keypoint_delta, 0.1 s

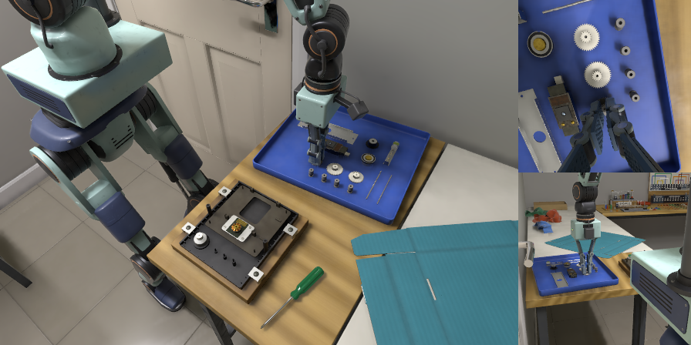R 92 557 529, 1 100 0, -52 0 -85, 6. Base. Camera 585, -5 75 65, 100 6 0

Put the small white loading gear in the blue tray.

R499500499507500513492500488 B500500500
